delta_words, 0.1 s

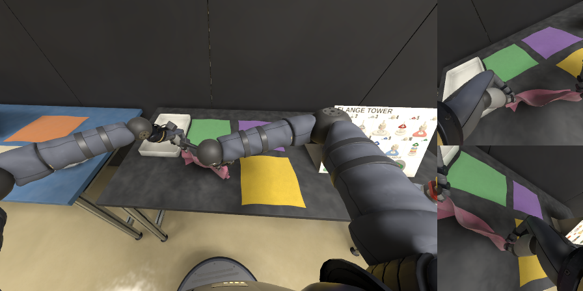R 6 490 353, -3 100 -2, 46 3 89, 0, tips 14 39 125, 17 52 126, 6 45 63, -10 43 56, -22 41 51. L -143 472 434, 36 93 -11, -22 -3 -98, 0, tips 15 -43 126, 16 -56 127, 6 -45 63, -11 -43 55, -22 -42 51. Base. Head -8 46. Camera 578, 0 72 70, 100 0 0

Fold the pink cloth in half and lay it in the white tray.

R right 11 up 6 away 14 tipnear 1 ccw 5 tipright 2t503522491i503478490m500500500r500500500l500500500 L right 0t502477491i505526489m500500500r500500500l500500501 B500500500
